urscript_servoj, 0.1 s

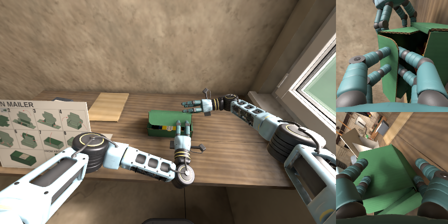R joints 69 28 -85 40 -18 69 -144, 616 -95 103, 8 96 -26, 63 -25 -73, 83, tips 19 -50 131, 19 49 131, -19 52 131, -19 -51 131. L joints 63 6 -111 98 -32 -98 107, 496 -65 120, 100 -8 5, 5 -1 -100, 5, tips 19 11 130, 19 -9 129, -19 -9 128, -19 12 130. Torso joints 659. Base. Head 0 45. Camera 134 -1 561, 70 0 -71, 0 -100 0
servoj([1.2019, 0.4945, -1.4887, 0.7042, -0.3135, 1.2076, -2.5195]) # right
rq_move(65) # right
set_thumb([0.019, -0.050, 0.131]) # right
set_index([0.019, 0.049, 0.131]) # right
set_middle([-0.019, 0.052, 0.131]) # right
set_ring([-0.019, -0.051, 0.131]) # right
servoj([1.0995, 0.0990, -1.9357, 1.7073, -0.5558, -1.7150, 1.8688]) # left
rq_move(244) # left
set_thumb([0.019, 0.011, 0.130]) # left
set_index([0.019, -0.009, 0.129]) # left
set_middle([-0.019, -0.009, 0.128]) # left
set_ring([-0.019, 0.012, 0.130]) # left
set_torso([0.659])
set_base([0.000, 0.000, 0.0000])
set_head([0.0007, 0.7866])

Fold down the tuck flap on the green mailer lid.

servoj([1.1987, 0.4925, -1.4888, 0.7041, -0.3107, 1.2085, -2.5136]) # right
set_thumb([0.019, -0.049, 0.131]) # right
set_index([0.019, 0.050, 0.131]) # right
set_middle([-0.019, 0.042, 0.132]) # right
set_ring([-0.019, -0.049, 0.132]) # right
servoj([1.1043, 0.1332, -1.8428, 1.7802, -0.3838, -1.6620, 1.7829]) # left
rq_move(245) # left
set_thumb([0.019, 0.011, 0.129]) # left
set_index([0.019, -0.009, 0.128]) # left
set_middle([-0.019, -0.008, 0.128]) # left
set_ring([-0.019, 0.012, 0.129]) # left
